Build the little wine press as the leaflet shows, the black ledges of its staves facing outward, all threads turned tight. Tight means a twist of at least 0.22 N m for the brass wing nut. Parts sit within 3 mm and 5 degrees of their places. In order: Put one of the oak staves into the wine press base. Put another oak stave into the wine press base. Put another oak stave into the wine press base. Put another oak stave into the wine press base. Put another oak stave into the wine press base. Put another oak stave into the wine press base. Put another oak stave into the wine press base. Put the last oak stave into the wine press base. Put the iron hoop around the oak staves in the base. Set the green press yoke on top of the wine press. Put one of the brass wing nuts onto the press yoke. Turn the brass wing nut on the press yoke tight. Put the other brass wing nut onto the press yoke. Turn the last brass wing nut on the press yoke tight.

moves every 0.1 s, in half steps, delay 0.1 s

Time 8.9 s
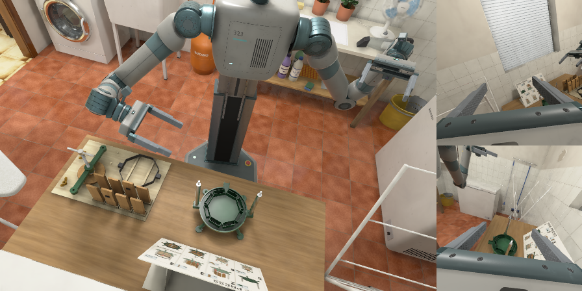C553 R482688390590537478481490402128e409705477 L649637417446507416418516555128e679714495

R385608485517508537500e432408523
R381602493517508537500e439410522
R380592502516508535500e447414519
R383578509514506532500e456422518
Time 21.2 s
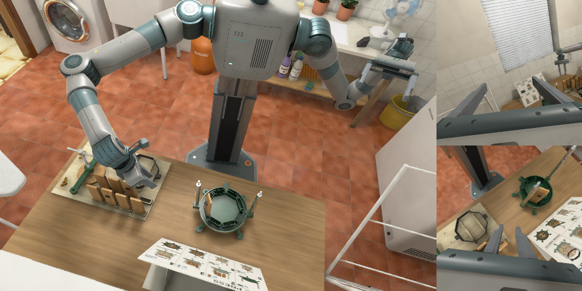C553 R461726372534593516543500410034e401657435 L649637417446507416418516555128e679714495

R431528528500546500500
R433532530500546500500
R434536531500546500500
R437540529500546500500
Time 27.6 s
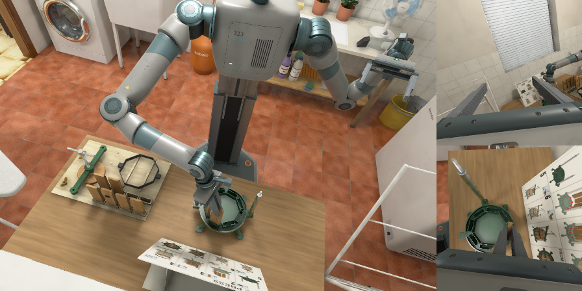C553 R526747353532593480450499414011e433676411 L650637417446507416418516555128e679714495

hold
hold
hold
R497494502
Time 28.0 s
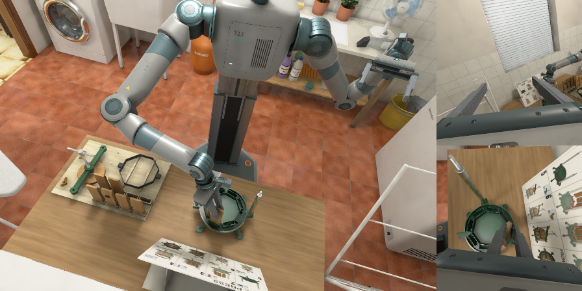C553 R526748353532593481450499414026e433677412 L650637417446507416418516555128e679714495

R498476504
R497454502
R494430505501500502500
R483414507504498505500
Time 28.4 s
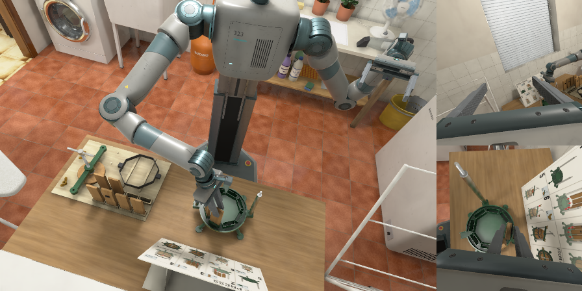C553 R526744353532593481450499414026e433675411 L650637417446507416418516555128e679714495

R460408517505496506500
R433412524506494508508
R408428533506492508500
R391444538505492511500
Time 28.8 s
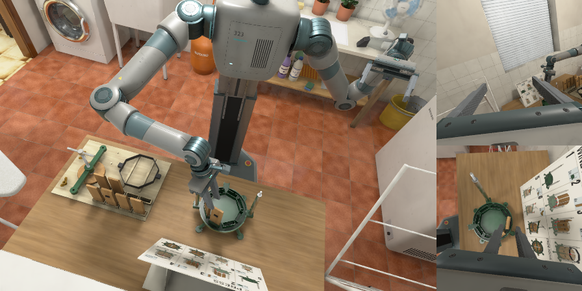C553 R520730355529594483451499413034e428666411 L650637417446507416418516555128e679714495

R381464540505492511500e426452547
R378478543505492511500e425462557
R378488543507492510500e429470562
R378496543507494510500e434478566
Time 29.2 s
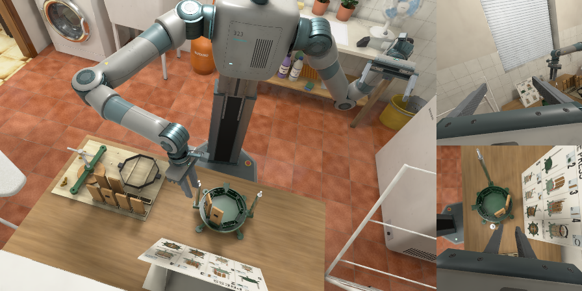C553 R500722361523596487456499410034e414658419 L649637417446507416418516555128e679714495

R376504541505494511500e437482569
R376510541505494511500e440484571
R376514541505492511500e447484569
R376518541505492511500e450486571
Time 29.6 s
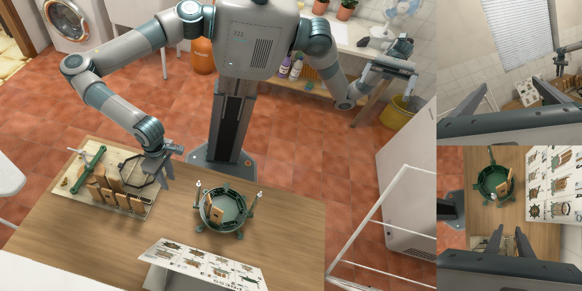C553 R475723370517598491460499408034e402654432 L649637417446507416418516555128e679714495

R379522542505494511500e455488570
R379526542505494511500e461486566
R381530540504494512500
R381534538503492510500
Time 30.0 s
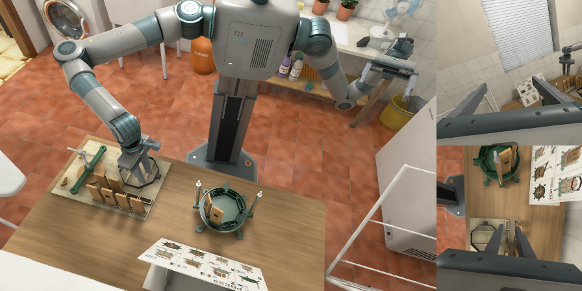C553 R456726376512599495463500407034e394652445 L649637417446507416418516555128e679714495

R384542538503492510500
R386548537503494510500
R390556536504494512500
R399562535504494512500
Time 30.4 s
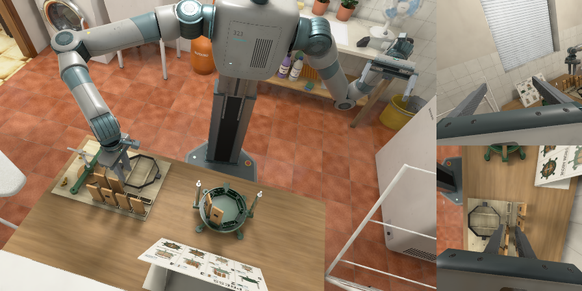C553 R435734382506600497468499405034e388650456 L649637417446507416418516555128e679714495

R423564527503494510500
R449562518503496508500
R474540509
hold
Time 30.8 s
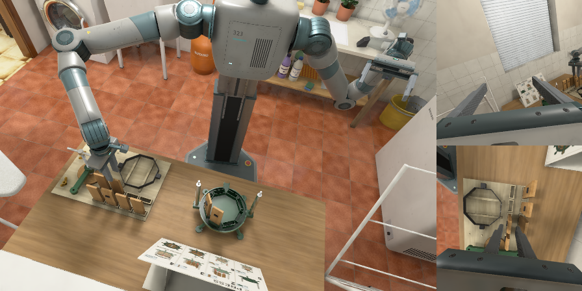C553 R419747387500600500471500404034e387652462 L649637417446507416418516555128e679714495

hold
hold
R500498503
hold
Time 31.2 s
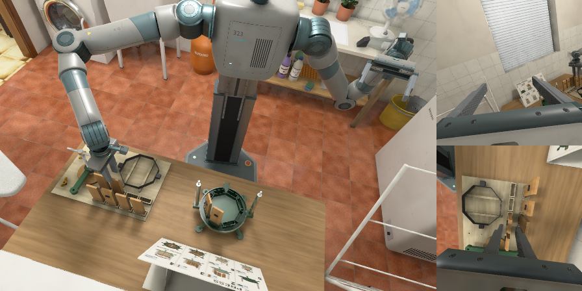C553 R419748387500600500471500404034e387653462 L649637417446507416418516555128e679714495

R501500502
hold
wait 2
R501524502500498500500
R502548499500496500500
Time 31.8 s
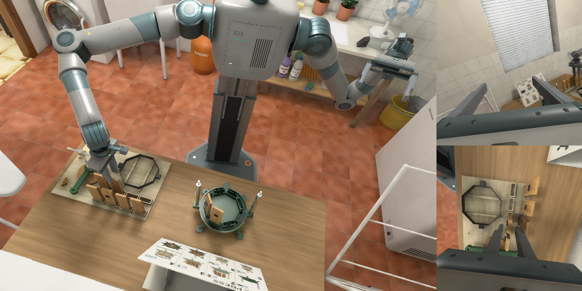C553 R419748387500600500471500404034e387653462 L649637417446507416418516555128e679714495

R502564499500496500500
R502558499500496500500e510518483
R500538503
hold
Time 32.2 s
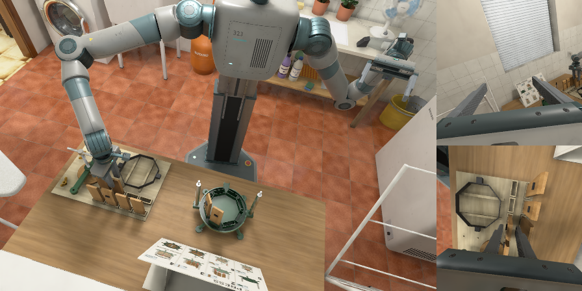C553 R419758387500600501474501404034e389657459 L649637417446507416418516555128e679714495

R501502502
R501498502
R501498502498500501466
hold
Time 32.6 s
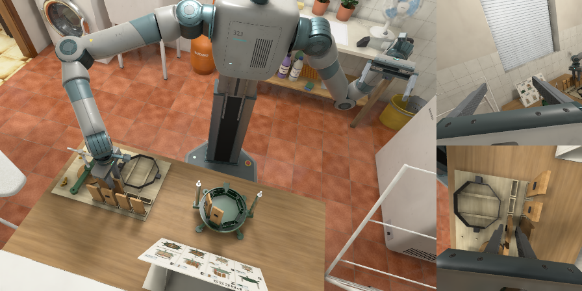C553 R419760387500600500474500403034e389657458 L649637417446507416418516555128e679714495

hold
hold
R500494503
R501476502
R503452500500502500500
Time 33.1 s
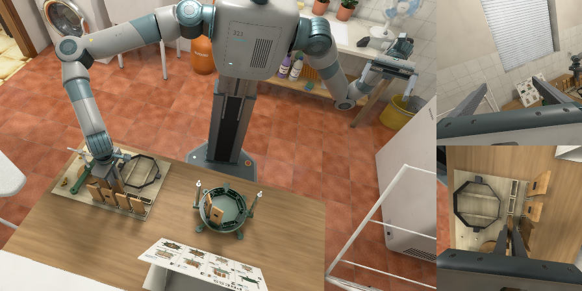C553 R419760387499600500474500403011e389657459 L649637417446507416418516555128e679714495

R516428495500510500500
R536410488500522500500
R560406481500532500500
R580408474500538500500
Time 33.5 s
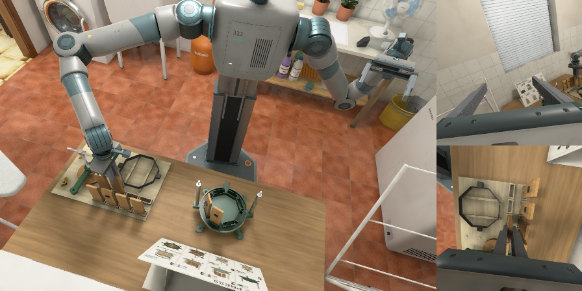C553 R421749386499600500468499405011e388654459 L649637417446507416418516555128e679714495

R594416469502540499500
R600420467499542498500
R605426467499542498500e533490426
R605428467500542500500
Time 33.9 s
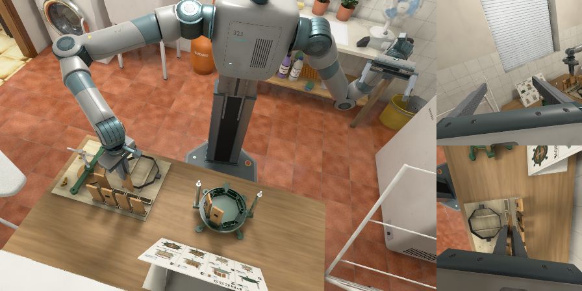C553 R437734380499600500446500416011e391652451 L649637417446507416418516555128e679714495

R610432467500542500500
R610436467500542500500
R612440467499540498500
R612442467499540498500
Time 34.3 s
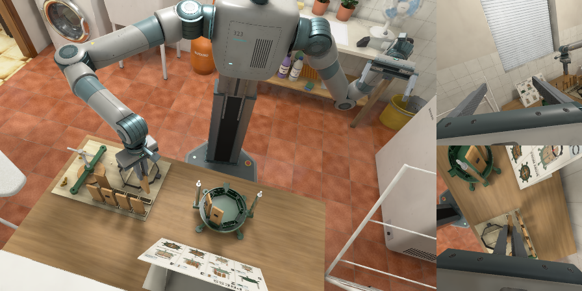C553 R456722374499600500426499433011e398651436 L649637417446507416418516555128e679714495

R614444466499542498500
R615446468500542500500
R618450468500542500500
R619454470499542498500e588486418
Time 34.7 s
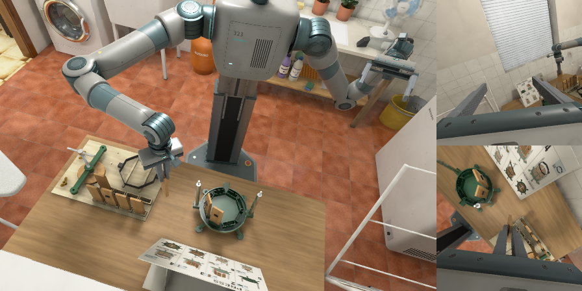C553 R477712368499600500411499454011e410650421 L649637417446507416418516555128e679714495

R622458470499540498500e594486421
R620462471499540498500e599486425
R621470473499540498500e604488429
R624474473499542498500
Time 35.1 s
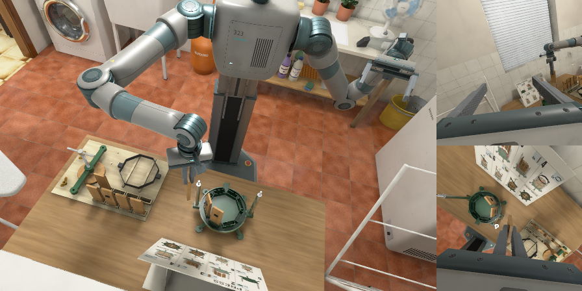C553 R498705362499600500403499477011e427647406 L649637417446507416418516555128e678714495

R625482478499542498500
R626490479499542498500
R625504485499542498500
R625518490499540498500
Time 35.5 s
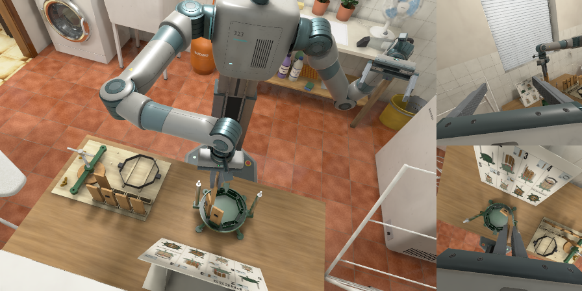C553 R521701357500600500400500504011e446646395 L650637417446507416418516555128e679714495

R616542499497540500500
R604564510497540500500
R581588522499542498500
R557602530499540498500
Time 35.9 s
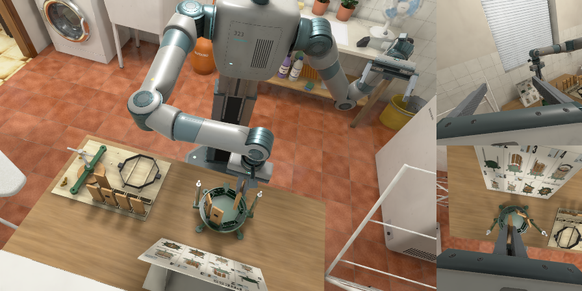C553 R543708356499600500404499529011e465650390 L650637417446507416418516555128e679714495

R531614529499532498500
R514618522500522500500
R503608515
R500588507
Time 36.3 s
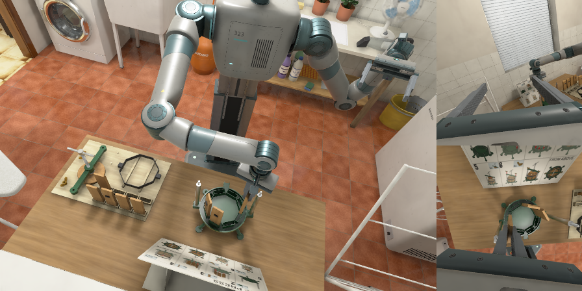C553 R551728360499600500412500548011e472662391 L650637417446507416418516555128e679714495

R500552503
hold
R497502502499500498500
hold
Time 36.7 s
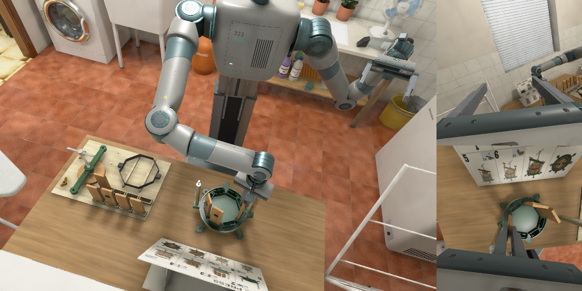C553 R551740361499600500413499550011e473669393 L650637417446507416418516555128e679714495

hold
hold
hold
R497508500
R495518496500502500500
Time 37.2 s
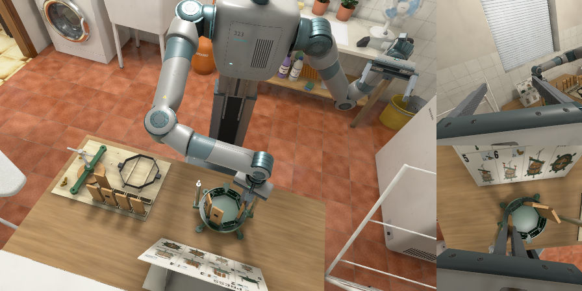C553 R551740361500600500413500550011e472669393 L650637417446507416418516555128e679714495

R495530496
R496536498
R498536501
R498532501
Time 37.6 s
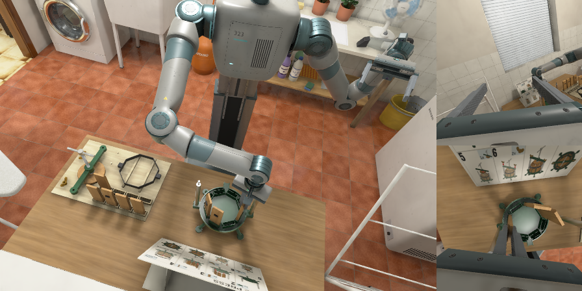C553 R550745360500600500414500550011e473672394 L650637417446507416418516555128e679714495

R498522501
R497510502500500500515
hold
hold
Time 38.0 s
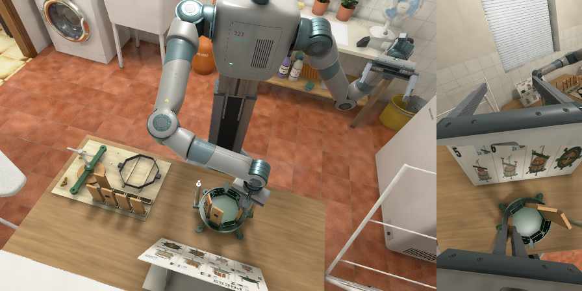C553 R550750360500600500414500550025e473674395 L650637417446507416418516555128e679714495

hold
R500494503
R500474503
R497450502499498498500
